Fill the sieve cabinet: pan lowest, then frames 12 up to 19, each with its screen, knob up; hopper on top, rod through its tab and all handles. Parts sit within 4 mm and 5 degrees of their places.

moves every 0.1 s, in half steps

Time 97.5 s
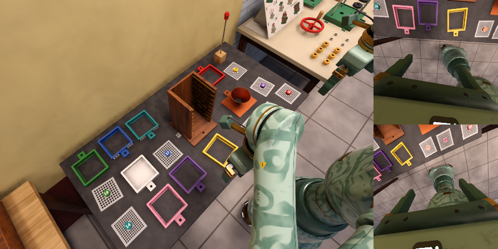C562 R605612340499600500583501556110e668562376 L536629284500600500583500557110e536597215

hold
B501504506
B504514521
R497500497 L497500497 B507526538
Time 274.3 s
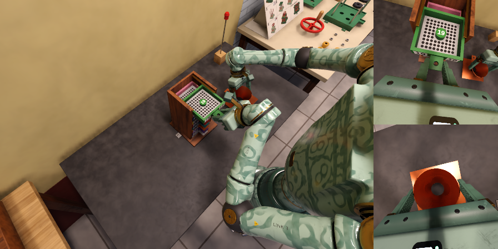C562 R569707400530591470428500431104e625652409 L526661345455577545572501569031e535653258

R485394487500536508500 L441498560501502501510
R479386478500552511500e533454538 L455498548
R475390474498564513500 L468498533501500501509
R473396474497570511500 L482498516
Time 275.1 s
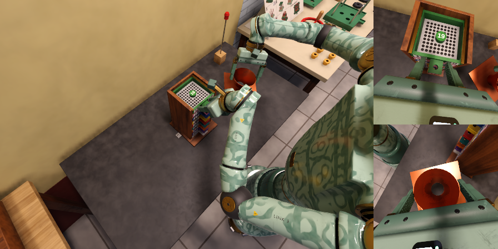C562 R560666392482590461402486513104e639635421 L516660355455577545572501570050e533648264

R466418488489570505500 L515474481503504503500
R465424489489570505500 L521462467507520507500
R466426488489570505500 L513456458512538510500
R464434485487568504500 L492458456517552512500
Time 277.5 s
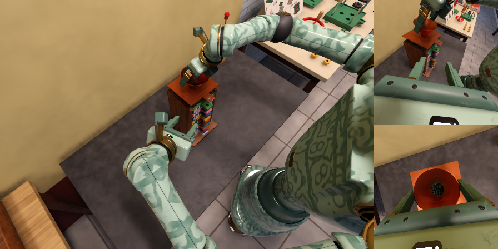C562 R504637370466590527573507568104e577609398 L499627317538550578590500456050e520630224

hold
hold
hold
R502504496500498500500
R500512494
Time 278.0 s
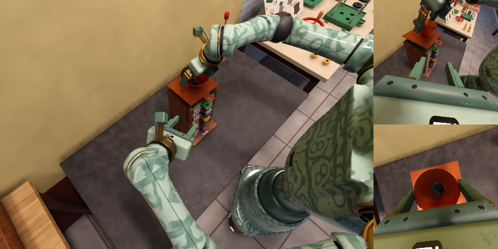C562 R504637370466590526572507569104e577609398 L499627317538550578590500456050e520630224

R500514497
R501510499499498501500
R506506500
R507502502501500501500
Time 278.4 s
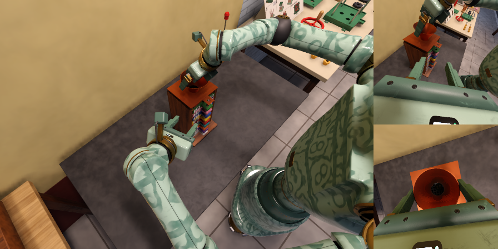C562 R503641370466591525571508569104e578612398 L499627317538550578590500456050e520630224

R503502500503500497500
R501504499506500495500
R500504497507500493500
R500504497507500493500
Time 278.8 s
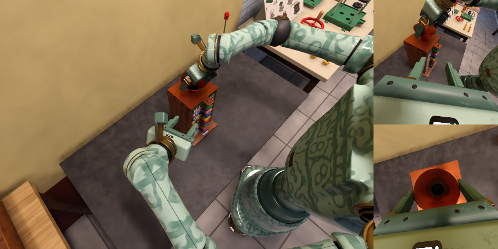C562 R503643370469591529572503569104e576611396 L499627317538550578590500456050e520630224

R497502500
R497500503
hold
hold
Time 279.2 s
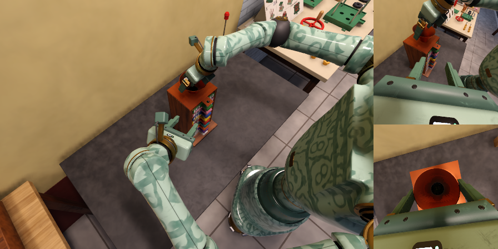C562 R503643370471591530572500569104e575611395 L499627317538550578590500456050e520630224

hold
R501494499
hold
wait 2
R501498499500500500510
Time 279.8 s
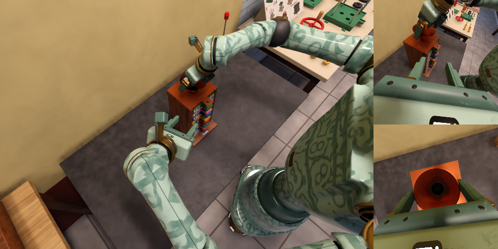C562 R503643370471591530572500569104e575611395 L499627317538550578590500456050e520630224

hold
hold
hold
R506494497
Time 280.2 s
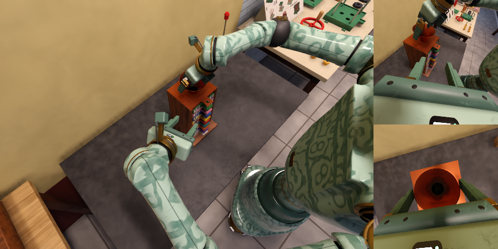C562 R503643370471591530572500569110e575611395 L499627317538550578590500456050e520630224

R512478489
R523462492501500501500
R536452518503504503500
R545458554504508504500
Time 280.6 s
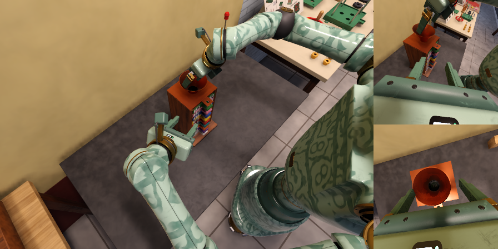C562 R507636370470590532573500569110e577606398 L499627317538550578590500456050e520630224

R545476584504510507500
R543492602505512509460e564512563
R543500608507512507460e563520556
R543502608508514506460e568518552
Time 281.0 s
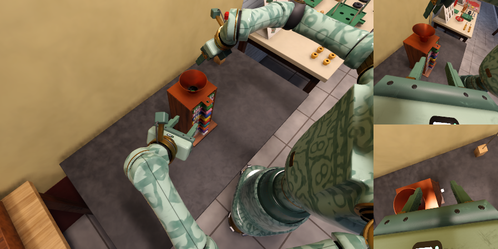C562 R516633390467587537578502563072e590606411 L499627317538550578590500456050e520630224

R543504608508514506489e568518546
R543506608508514506500
R543508608511514506500
R543508608511516506500
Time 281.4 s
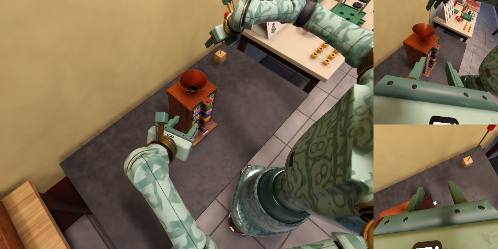C562 R525635413467582546584502555061e605610420 L499627317538550578590500456050e520631224

R545510606511516506500
R547512606513516505500
R547514606513518505500
R546516605513518505500
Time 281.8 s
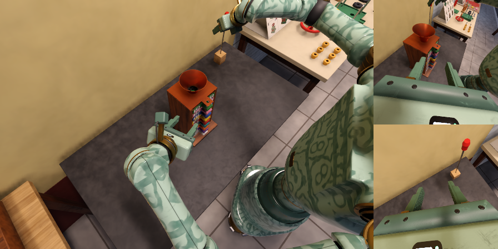C562 R536638439471576558591502542061e619612425 L499627317538550578590501456050e520631224

R548516603515518505500
R548516603515520505500
R549516602515520505500
R545516592517518503500
